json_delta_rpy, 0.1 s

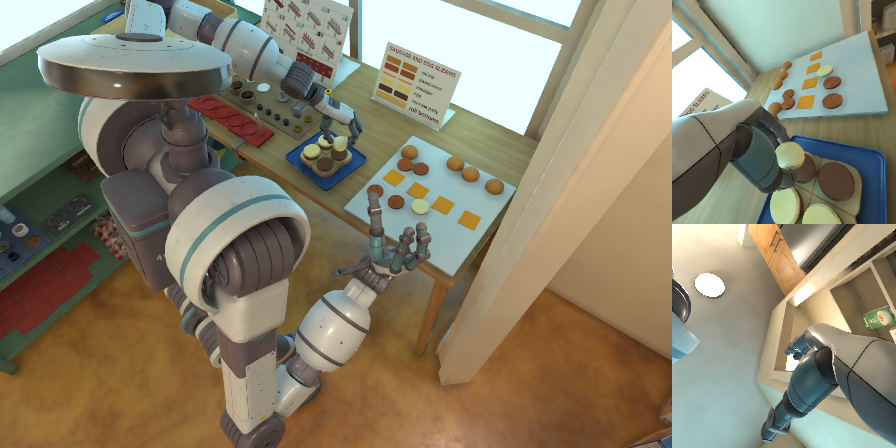R 279 -287 1310, 24 34 91, -17 -91 39, 119, tips 21 -14 152, 30 130 154, 6 130 154. L 561 223 935, 1 0 -100, -74 68 -1, 46, tips 21 -25 153, 34 -92 154, 9 -92 155. Base. Camera -77 -604 1998, 32 45 -83, 77 -64 -5

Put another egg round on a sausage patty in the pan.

{"left": {"grip": 0.38, "index": {"index_x": 1.1, "index_y": 0.4, "index_z": 1.1}}}
